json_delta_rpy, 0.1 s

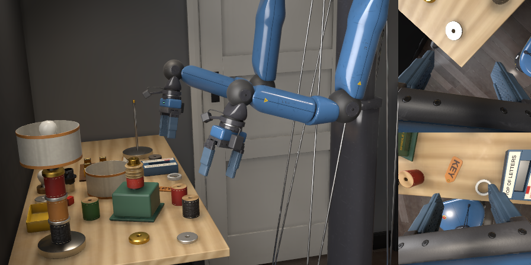R 437 -348 180, 24 10 -97, -16 -98 -14, 74. L 525 86 179, 33 -6 -94, -94 -13 -32, 94. Base. Camera 1283 1199 659, -52 -82 -26, -84 54 -4

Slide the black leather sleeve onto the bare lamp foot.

{"right": {"position": {"x": 6.0, "y": 20.7, "z": -5.1}, "rotation": {"roll": 0.3, "pitch": -2.6, "yaw": 3.1}}, "left": {"position": {"x": -0.9, "y": 14.3, "z": -4.5}, "rotation": {"roll": -1.2, "pitch": -2.7, "yaw": 1.9}}}
